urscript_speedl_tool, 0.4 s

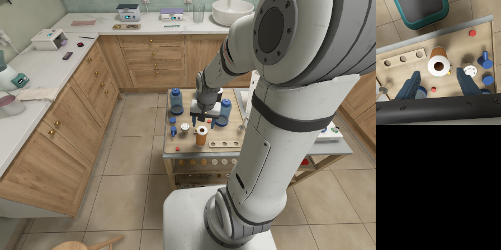R 66 545 418, 0 100 0, -99 0 16, 67. Base. Camera 703, 0 80 61, 100 0 0

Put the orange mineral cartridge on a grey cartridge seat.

speedl(in_tool([0.003, 0.002, 0.103, 0.00, 0.00, 0.00]), a=5)
rq_move(101)
set_base([0.000, 0.000, 0.000])
